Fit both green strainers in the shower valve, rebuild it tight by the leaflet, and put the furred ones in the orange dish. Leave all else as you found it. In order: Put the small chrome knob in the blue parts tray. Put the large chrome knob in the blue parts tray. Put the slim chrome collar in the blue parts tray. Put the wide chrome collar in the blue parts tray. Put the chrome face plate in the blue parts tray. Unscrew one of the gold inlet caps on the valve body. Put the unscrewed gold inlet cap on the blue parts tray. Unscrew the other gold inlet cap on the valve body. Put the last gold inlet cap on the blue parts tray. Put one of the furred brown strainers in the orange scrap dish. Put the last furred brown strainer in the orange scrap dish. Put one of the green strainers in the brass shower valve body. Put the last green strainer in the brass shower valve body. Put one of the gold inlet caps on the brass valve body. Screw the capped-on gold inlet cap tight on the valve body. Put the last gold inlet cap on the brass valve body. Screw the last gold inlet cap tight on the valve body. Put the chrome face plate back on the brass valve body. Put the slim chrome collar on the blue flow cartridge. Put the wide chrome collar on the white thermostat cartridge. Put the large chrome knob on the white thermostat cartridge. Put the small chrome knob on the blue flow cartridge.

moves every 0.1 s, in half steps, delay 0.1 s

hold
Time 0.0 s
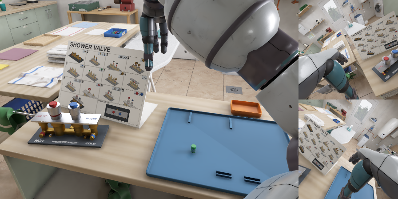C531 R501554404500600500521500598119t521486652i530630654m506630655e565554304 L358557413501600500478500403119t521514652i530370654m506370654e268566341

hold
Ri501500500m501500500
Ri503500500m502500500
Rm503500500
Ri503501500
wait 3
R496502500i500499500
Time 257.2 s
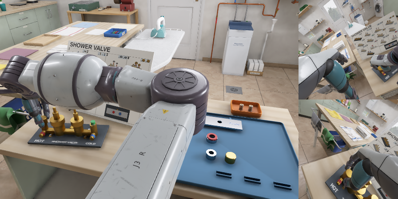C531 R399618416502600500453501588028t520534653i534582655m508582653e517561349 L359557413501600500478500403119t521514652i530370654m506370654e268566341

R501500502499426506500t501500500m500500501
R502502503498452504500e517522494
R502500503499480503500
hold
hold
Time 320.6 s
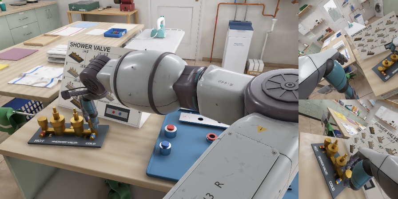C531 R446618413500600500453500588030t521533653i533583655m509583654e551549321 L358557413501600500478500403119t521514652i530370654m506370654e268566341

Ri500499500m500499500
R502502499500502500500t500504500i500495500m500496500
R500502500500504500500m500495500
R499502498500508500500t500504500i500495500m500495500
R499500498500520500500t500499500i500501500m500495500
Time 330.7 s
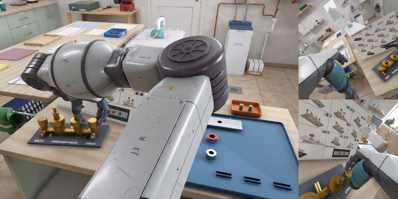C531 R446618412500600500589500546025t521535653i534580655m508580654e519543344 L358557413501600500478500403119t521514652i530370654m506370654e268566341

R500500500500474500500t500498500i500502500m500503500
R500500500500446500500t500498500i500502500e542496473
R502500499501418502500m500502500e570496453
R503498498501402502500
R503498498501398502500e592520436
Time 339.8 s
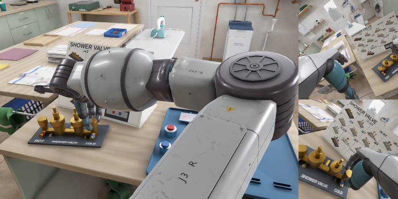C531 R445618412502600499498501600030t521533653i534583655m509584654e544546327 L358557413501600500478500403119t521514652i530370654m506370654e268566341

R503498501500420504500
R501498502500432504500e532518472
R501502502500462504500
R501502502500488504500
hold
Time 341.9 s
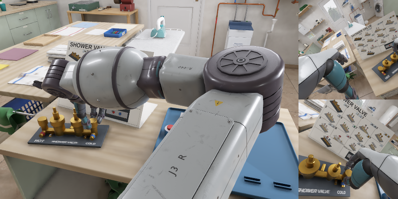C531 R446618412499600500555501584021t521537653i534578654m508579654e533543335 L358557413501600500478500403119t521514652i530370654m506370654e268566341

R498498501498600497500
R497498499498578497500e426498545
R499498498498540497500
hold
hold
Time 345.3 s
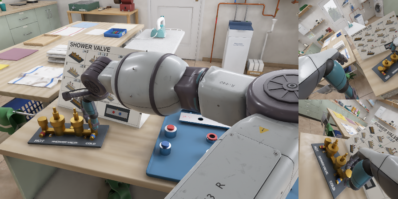C531 R446618412500600500453500588028t522534653i534582655m509582654e551549321 L358557413501600500478500403119t521514652i530370654m506370654e268566341

R498500501500508500500t500499500i500499499m500495500
R499500498500520500500t500505499i499496499m500498499
R499500498500534500500t502517495i499491497m499494497
R499502498500558500500t503526492i498486496m499490495e480494520
R497500499500578500500t504528490i498484495m499487494
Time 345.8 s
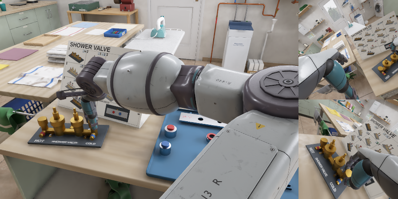C531 R446619412500600499471500596022t521536653i534579655m509579654e549548323 L358557413501600500478500403119t521514652i530370654m506370654e268566341

R497500499501590497500
R497500499501596497500e429468555
R498498501501600497500
R498498501498600497500m500488495e410476563
R497498502498598497500e402482563
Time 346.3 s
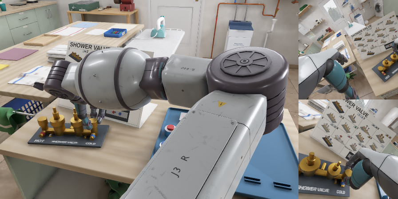C531 R446619412498600500560501580021t521537653i535579655m509578654e531543336 L358557413501600500478500403119t521514652i530370654m506370654e268566341

R497498502500596496500
R498498501500568496500
hold
R500498500499506498500
hold
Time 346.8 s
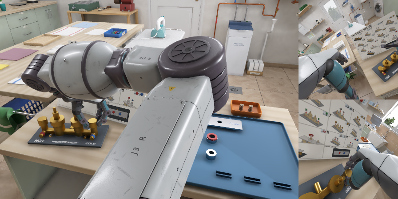C531 R446619412500600500590500544021t521537652i535578655m509579654e519543344 L358557413501600499478500403119t521514652i530370654m506370654e268566341

Rt503521494i497488497m499491497
Rt501509498i499495499m500496499
R501498502500498500500t500499500i500500499m501500500
R501500502500496500500i500500499m500500499
R500500500500494500500i500501500m500501500
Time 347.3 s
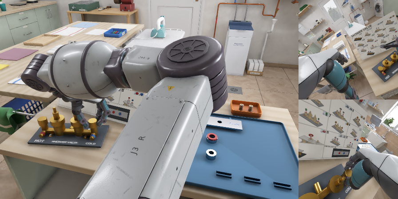C531 R446619412500600500589500545024t521535653i535579655m510579654e519543344 L358557413501600500478500403119t521514652i530370654m506370654e268566341

R500500500500488500500t500500499i500501500
R500500500500476500500t500499500i500502500m500503500e516490488
R500500500500448500500i500502500
R502498499500420500500t500499500e571500455
R503500498498404501500e588506441
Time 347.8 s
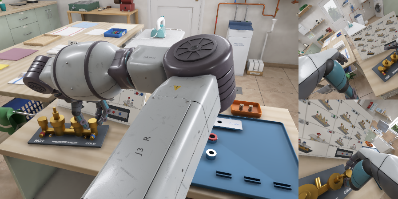C531 R445619412501600500567500574029t521533653i535582655m509583654e527542339 L358557413501600500478500403119t521514652i530370654m506370654e268566341

R503500498499398503500
R502500499500400504500i500501500e589528436
R502500499500402504500i499501500
R503498501502408503500t501500501e559516448
R503500501502418503500
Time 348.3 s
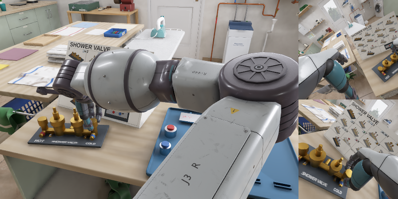C531 R446619412501600499493501600030t521533653i534583655m509583654e546547325 L358557413501600500478500403119t521514652i530370654m506370654e268566341

R503498501500428504500e533514470
R501500502500454504500
Rm500500501
R500500500
hold
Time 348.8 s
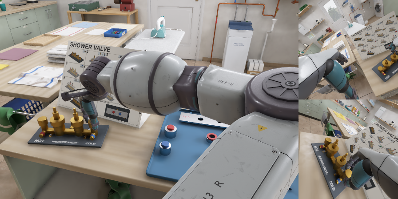C531 R446618412500600500453500588030t521533653i534583655m509583655e551549321 L358557413501600500478500403119t521514652i530370654m506370654e268566341

hold
hold
Rt500504500i500496500m500496500
R500500500499502498500t500506500i500495500m500494500
R499500498499504498500i500495500m500494500
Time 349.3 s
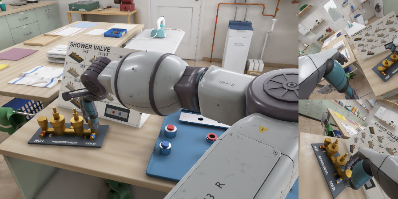C531 R446618412500600500453500588025t522535654i534581655m509580655e551549321 L358557413501600500478500403119t521514652i530370654m506370654e268566341

R497500499500508500500t500505498i500497499m500497498
R500500500501520502500t501516495i499493497m499493496
R500502500500536500500t503527491i498488496m499488494
R497500499499560498500m499488495e486526526
R497500499499580498500t503523493i498489497m499489496e471542544 Le501500502
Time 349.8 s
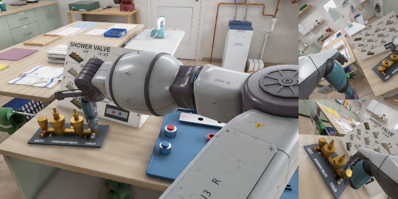C531 R446619412500600500479500598022t521537653i534579654m509579654e549550323 L358557412501600500478500403119t521514652i530370654m506370654e268566341

R498500501500592500500t504525492i498488497m499488496
R497500499501598497500t504528491i498486496m499487495e433486559
R497498499501600497500t504528490e415470564
R497500502500600496500e407460562
R497500502498598497500e406474560
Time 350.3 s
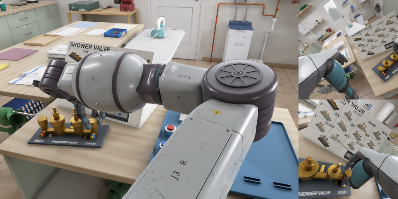C531 R446619412498600500561501579021t521537653i534579654m508578654e532549337 L358557413501600499478500403119t521514652i530370654m506370654e268567341

R498498501498594497500e404460550
R498498501498564497500e430462531
hold
hold
hold
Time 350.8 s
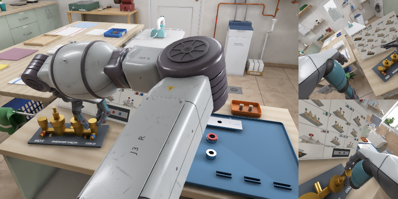C531 R446619412500600500590500544021t521537653i534579654m508578654e519543344 L358557413501600500478500403119t521514652i530370654m506370654e268566341

R501498502500500500500t503522493i498489497m500490496
Rt502519494i498491497m501492497
Rt501511497i499495498m500495498
Rt500501500i500499500m500499500
R500498500500498500500t500501500i501500500m499500500
R500500500500496500500t500501500i500501500m500501500
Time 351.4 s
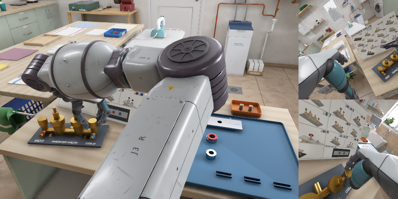C531 R446619412500600500590500545024t521535653i534580655m508579655e519543344 L358557413501600500478500403119t521514652i530370654m506370654e268566341

R500500500500490500500t500501500i500501500
R500500500500482500500t500500499i500501500m500501500
R500500500500462500500t500498499i500503500m500503499e529490479
R500500500500430500500
R502500499500408500500i500501500m500503500e581506448
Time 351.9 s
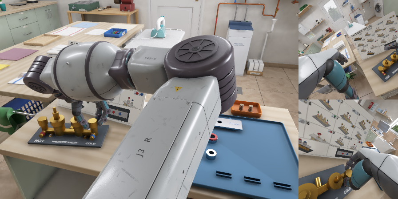C531 R445619413501600500572500569029t521533653i534583655m508582654e525542340 L358557413501600499478500403119t521514652i530370654m506370654e268567342

R503500498499400503500m500501500e593516438
R503500498499398503500
R503500498499400503500e585528436
R503500501502404503500t500500501i499500500m501500501e566518444
R503498501500414504500e551512453
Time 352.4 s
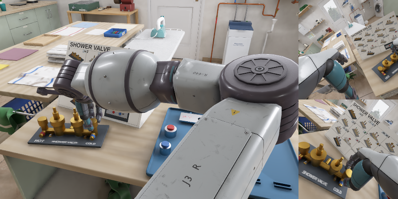C531 R446619412502600499484501599030t521533653i534583655m509583655e545546326 L358557413501600500478500403119t521514652i530370654m506370654e268567341

R503498501500422504500m501500500
R501498502500444504500e528520477
R502500503500474504500
hold
hold
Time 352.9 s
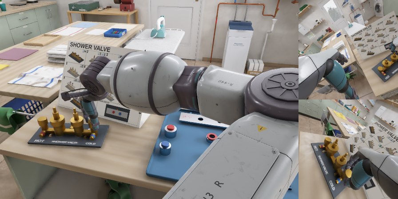C531 R446619412500600500453500588030t521533653i533583655m509583654e551549321 L358557413501600500478500403119t521514652i530370654m506370654e268567341

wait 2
Rt501503500i500498500m500498500
Rt501506500i500495500m500495500
R499500498500504500500
R499500498500508500500t500500499i501500500m500495500
R499500498500520500500t501507498i500497499m500498499
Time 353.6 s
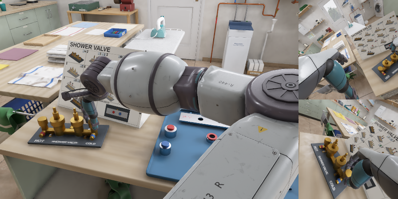C531 R446619412500600500456500590025t521535654i534581655m509580655e551549321 L358557413501600500478500403119t521514652i530370654m506370654e268567341

R499500498500534500500t502518495i499492498m499493497
R499500498500558500500t503528491i498487496m499489495e476494522
R497500499499578498500t504530490i498485495m499487494
R497500502499590498500e445476547
R497498502501596497500m499487495e427468556
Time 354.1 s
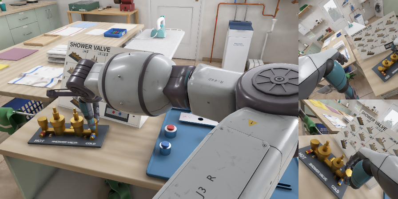C531 R446619412499600499510501600021t521538653i534579654m509579654e544546327 L359557413501600500478500403119t521514652i530370654m506370654e268566341

R498498501501600497500e417470560
R498498501501600497500
R498498501500600496500e408486561
R498498501500596496500e408490557
R498498501500568496500
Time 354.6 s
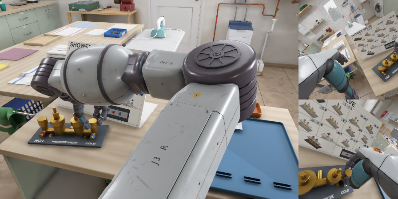C531 R446619412498600500583501555021t521537653i534579654m508579654e523542342 L358557413501600500478500403119t521514652i530370654m506370654e268566341

hold
hold
R501498502499500498500
hold
Rt504525492i497488497m500489496
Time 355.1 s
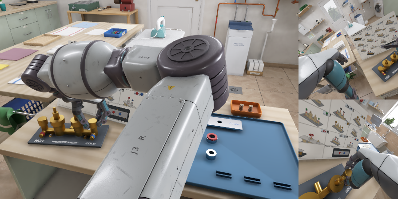C531 R445619412500600500590500544021t521538653i534579654m508579654e519542344 L358557413501600500478500403119t521514652i530370654m506370654e268567341

Rt502510498i499495499m500495499
Rt500499500i501500500m499500500
R500498500500498500500i501500500m500500499
R500500500500494500500i500501500m500501500
R500500500500486500500t500500499m500501500
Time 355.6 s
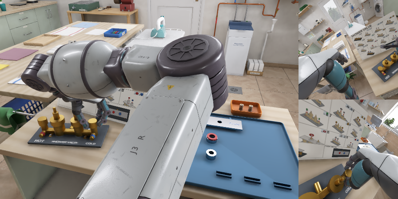C531 R446619412500600500588500547025t520535653i535581655m508580654e519542344 L358557413501600500478500403119t521514652i530370654m506370654e268567341

R500500500500476500500t500499500i500503500m500502500
R502500499500450500500t500498500m500503500e540496474
R502500499500420500500m500503499
R503498498501402502500t500499500i500500499m500501500e590508440
R503500498499398503500m500499500e592518436
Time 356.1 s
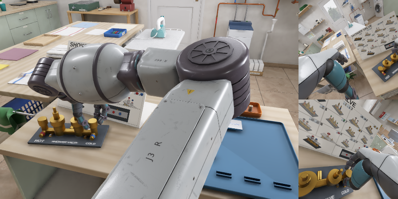C531 R446619412501600499553500585030t520533653i535583654m508584654e532543336 L358557413501600500478500403119t521514652i530370654m506370654e268567341

R503500498499400503500i499500500m501499500e587520435
R503500501500402504500t501500500m501500500
R501500502500408504500e563516446
R503500501500418504500
R503498501502428503500e532520472
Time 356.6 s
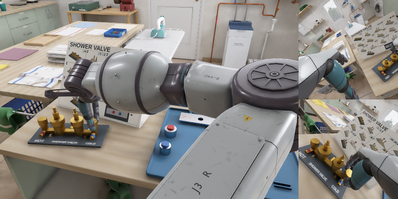C531 R446619412502600499471501596030t521533653i534583654m509583654e548547323 L358557413501600500478500403119t521514652i530370654m506370654e268567341

R503500501500456504500
R501498502500482504500
hold
hold
R500502500500502500500t500502500i500499500m500499500
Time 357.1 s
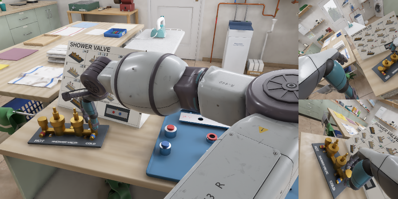C531 R446618412500600500452500588030t521533653i534583654m509583654e551549321 L358557413501600500478500403119t521514652i530370654m506370654e268567341

R500502500500504500500t500505500i500496500m500496500
R500502500498506501500i500496500
R500500500500508500500t500499500i500495500m500496500
R498500501500518500500t501505498i499498499m500498499
R500500500500534500500t502517495i499493498m499494497
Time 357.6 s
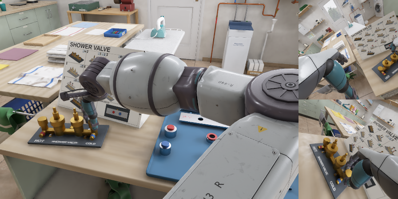C531 R446619412500600500460500591025t521534653i534579655m509580654e550549321 L358557413501600500478500403119t521514652i530370654m506370654e268567341

R499502498499560498500t503528491i498489496m499489495e484526527
R497500499499582498500t503529490i498487496m499488495e469534544
R498500501500594500500t503527491
R498500501501598497500
R497498502500598496500e418468562
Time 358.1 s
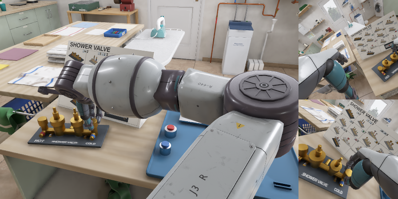C531 R446619412498600500529501596021t521537653i534579654m509579653e541552331 L358557413501600500478500403119t521514652i530370654m506370654e268567341

R498498501500598496500i498487496e405462563
R498498501500598496500e406474560
R498498501498594497500e404460550
R498498501498564497500e427456530
hold
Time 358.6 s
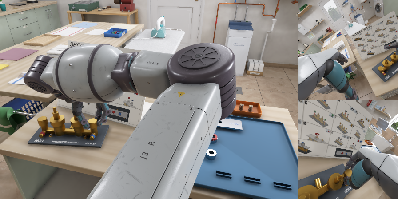C531 R445619412499600500590501544021t521538653i534579654m509579654e520543343 L358557413501600499478500403119t521514652i530370654m506370654e268567341

hold
hold
R502498499500500500500
hold
Rt502515496i499493498m500493498
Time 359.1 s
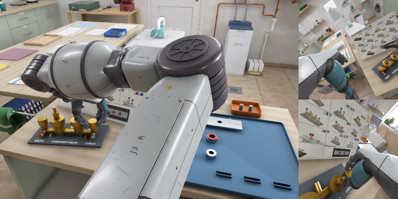C531 R445619412500600500590500544022t521537653i534580654m509580654e519543344 L358557413501600500478500403119t521514652i530370654m506370654e268567341

Rt500501500i500499500m500499500
R500498500500498500500t500499500i500501500m500501500
R500500500500496500500
R500500500500490500500t500500499i500501500m500501500
R500500500500482500500i500501500m500501500
R500500500500462500500t500499500i500502500m500502500
R502500499500432500500i500501500e559498462
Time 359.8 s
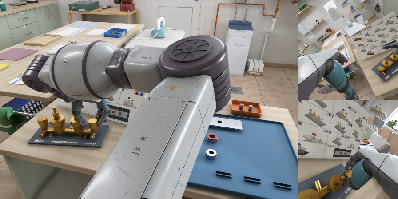C531 R445619412500600500584500554026t521535652i534582655m509582654e522543342 L358557413501600500478500403119t521514652i530370654m506370654e268567341

R503500501500408500500m500501499
R503498498501398502500e590512437
R503500498499398503500t500501500m500499500
R502500499500400504500t500500499e583528437
R503502501500406504500t500500499e568518442
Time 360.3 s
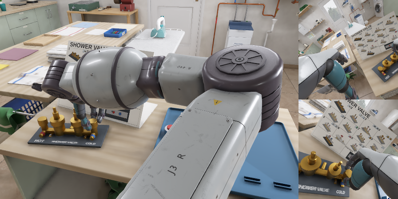C531 R446619412501600499508501600028t521534653i534582655m509582654e542546328 L358557413501600500478500403119t521514652i530370654m506370654e268567341

R503498501502414503500t500499500e552514452
R503500501500422504500
R501498502500444504500t500498501i499500500m500501501e526518478
R502500503500474504500t500500501i499501500
hold
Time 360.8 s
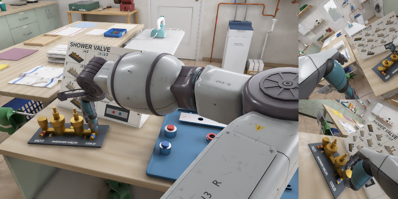C531 R446619412501600500454500589030t521532653i534583655m509583654e551549321 L359557413501600500478500403119t521514652i530370654m506370654e268566341

hold
Rt500501500m500499500
R502500499t500504500i500496500m500496500
Rt500506500i500495500m500495500
R499500498500504500500t500502500m500495500
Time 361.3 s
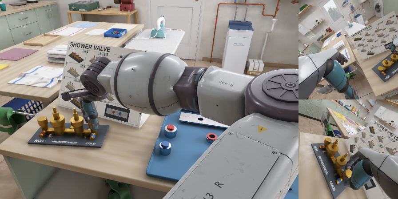C531 R446619412500600500453500588026t521534654i533582655m509581655e551549321 L358557413501600500478500403119t521514652i530370654m506370654e268566341

R499500498500508500500t501507498i500497499m500497498
R500500500500520500500t502522493i499490497m500490495
R500500500500534500500t505536486i498484494m499484492
R497500499499560498500t505539484i497481494m499482492e482526528
R497500499499582498500i497481493m499481492e470540545 Le498502501
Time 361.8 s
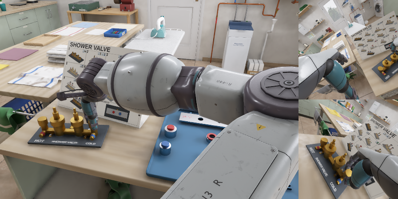C531 R446619412499600500471500596021t521538653i534580654m509579654e549550323 L358557413501600500478500403119t521514652i530370654m506370654e268567341

R498500501499594498500
R497500502501598497500
R496498500501598497500t505538484e417470563
R497498502501598497500e408460561
R498498501498598497500e401468561
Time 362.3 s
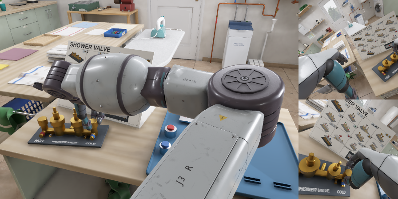C531 R446619412498600500553501585021t521538653i534579654m509578654e533549337 L358557413501600500478500403119t521514652i530370654m506370654e268566341

R498498501498596497500e400460552
R498498501498564497500e431462530
R498498501500526496500
hold
hold
